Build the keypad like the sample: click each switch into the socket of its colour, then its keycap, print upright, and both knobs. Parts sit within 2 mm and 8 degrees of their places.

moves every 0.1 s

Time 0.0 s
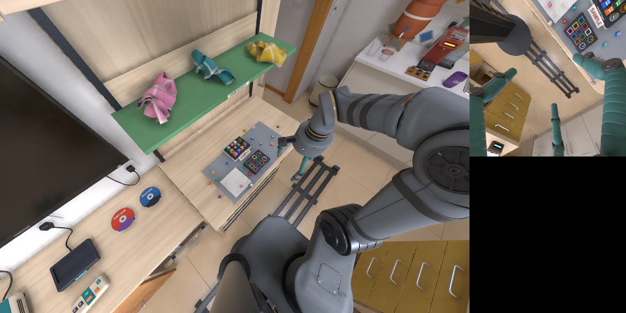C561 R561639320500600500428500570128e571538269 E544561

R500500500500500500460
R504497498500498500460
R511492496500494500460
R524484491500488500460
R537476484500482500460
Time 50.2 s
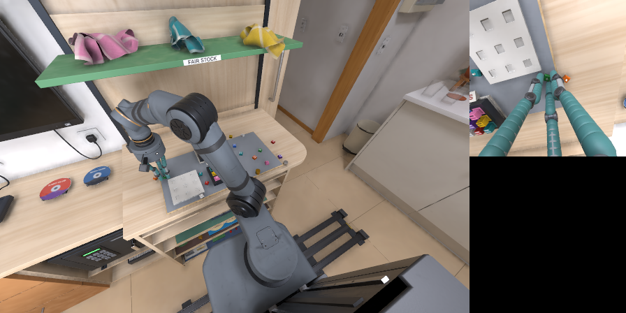C548 R426638349500600500439500421018e478551325 E476548

R500491500
R508486500500499500500
R522484502500497500500
R538484505500493500500
R551487507500489499500
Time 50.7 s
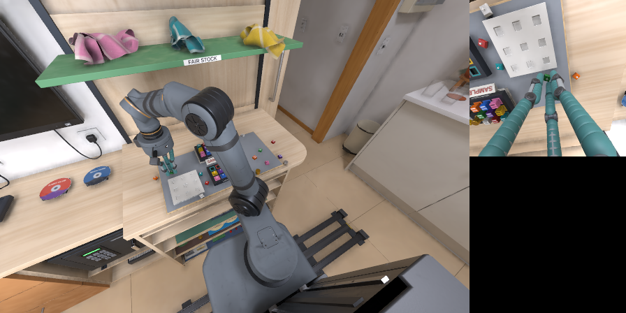C548 R438630351499600500445500416018e487547324 E476548

R558491507500486499500
R560493506500484499500
R561495506499484499500
R561497507499484498500
R558498507499484498500
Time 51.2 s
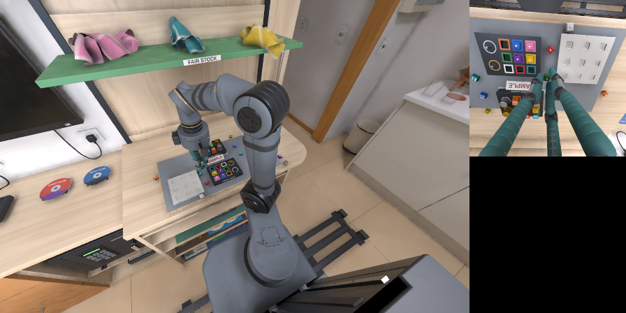C548 R467628354499600500469500405018e514542319 E476548

R554500506500485499500
R547501505500487499500
R538502505500490499500
R527504504500493499500
R516505502500495499500
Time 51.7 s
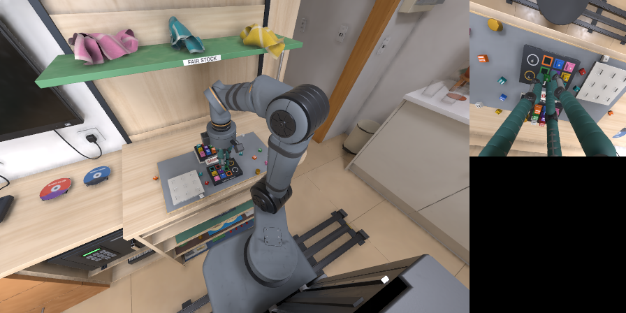C548 R491629356499600500491500400018e530541314 E476548

R508504501
R502502501500499499500
R501500500
hold
hold
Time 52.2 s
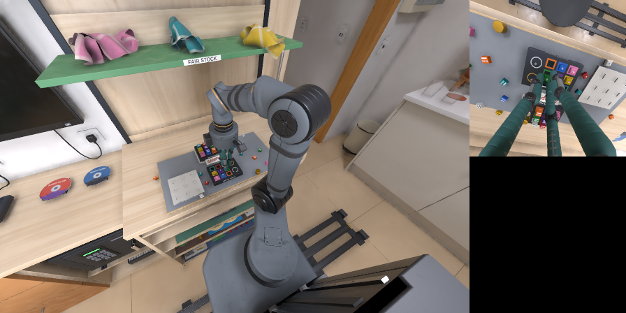C548 R493629356500600500493500400018e531541314 E476548

hold
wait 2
R499504500500501500500
R499507500
R499507500
R500506500
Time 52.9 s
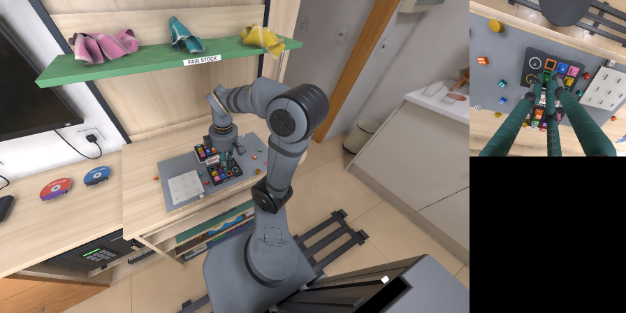C548 R492632356500600500492500400018e530541315 E476548

R500505500
R500504500
R500504500
R500505500
hold
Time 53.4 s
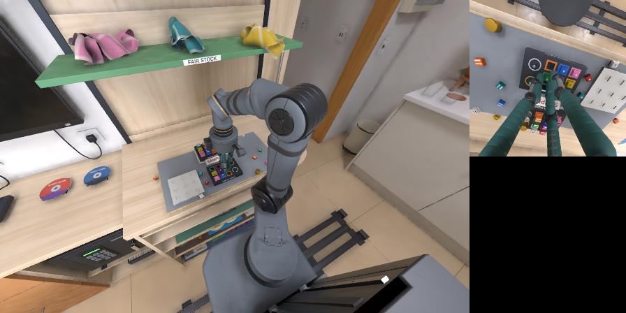C548 R492634356500600500492500400018e529541315 E476548

hold
hold
R500505500
R500509500
hold
hold
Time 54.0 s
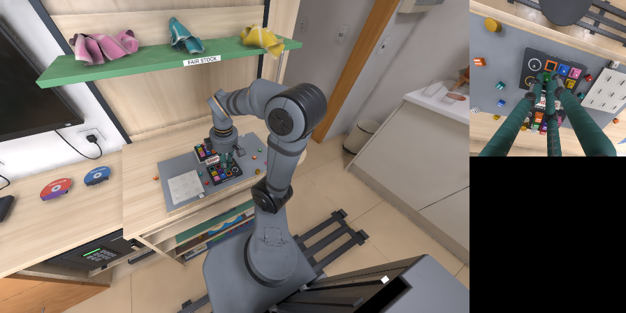C547 R492634357500600500492500400018e529541316 E476548

R500504500
R500499500
hold
hold
R500498500500500500510
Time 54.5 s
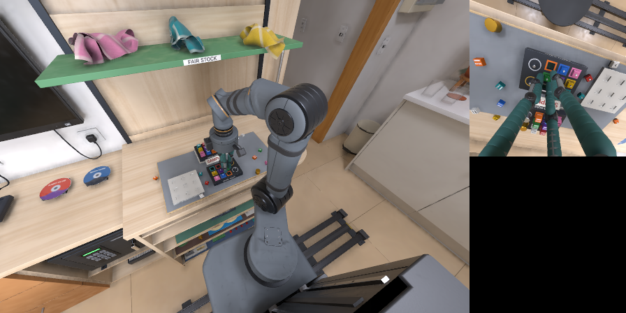C548 R493634356500600500492500400018e529541315 E476548

R500498500500500500505
hold
hold
R500500500
R500495500
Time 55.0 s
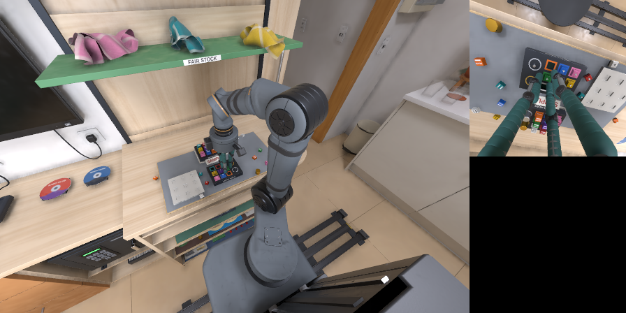C548 R493633356500600500492500400023e530541315 E476548

R497489499500501500500
R481489498500505500500
R462492498500509500500
R445496497500517499500
R435499496499524500500
